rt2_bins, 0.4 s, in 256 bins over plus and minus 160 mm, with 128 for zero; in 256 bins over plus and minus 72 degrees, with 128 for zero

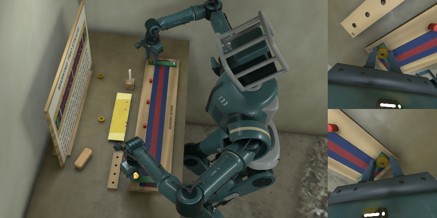R 392 -444 849, 0 0 -100, 75 -67 0, 38. L 443 225 849, -1 1 -100, -75 -66 0, 28. Base. Camera 398 1006 2262, -4 -62 -78, -100 0 5

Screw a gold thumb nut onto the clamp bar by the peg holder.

0 128 128 128 128 128 211 167 128 128 128 128 127 47 253 128 128 128
